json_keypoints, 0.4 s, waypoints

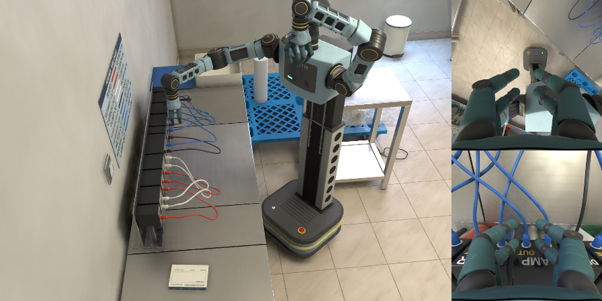R 580 -391 1052, 0 1 -100, 57 82 1, 26, tips 19 -21 131, 19 21 131, -19 21 131, -19 -21 131. L 317 156 1500, 0 0 -100, 0 -100 0, 22, tips 19 19 131, 19 -19 131, -19 -19 131, -19 19 132. Base. Camera 1409 1103 2325, -45 -60 -67, -77 64 -6
{"right": {"points": [580.5, -392.5, 1171.9, 567.1, -410.3, 1051.8, 593.3, -372.4, 1052.1], "thumb": [18.7, -21.1, 131.2], "index": [18.6, 21.3, 131.2], "middle": [-18.6, 20.9, 131.2], "ring": [-18.6, -21.2, 130.9]}, "left": {"points": [317.8, 155.8, 1619.9, 317.5, 134.9, 1499.9, 317.3, 176.5, 1499.8], "thumb": [18.6, 18.8, 131.1], "index": [18.6, -18.9, 131.1], "middle": [-18.6, -19.4, 131.3], "ring": [-18.6, 19.4, 131.5]}, "base": [0.0, 0.0, 0.000]}

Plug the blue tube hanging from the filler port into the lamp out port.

{"right": {"points": [505.5, -342.6, 1221.9, 491.6, -360.2, 1101.8, 517.7, -322.5, 1102.0], "thumb": [18.7, -21.0, 131.2], "index": [18.6, 21.2, 131.4], "middle": [-18.6, 22.6, 131.5], "ring": [-18.6, -21.4, 130.7]}, "left": {"points": [317.6, 155.9, 1620.5, 317.3, 134.7, 1500.5, 317.2, 176.6, 1500.5], "thumb": [18.6, 19.2, 131.6], "index": [18.6, -19.5, 131.2]}, "base": [0.2, 0.1, 0.000]}
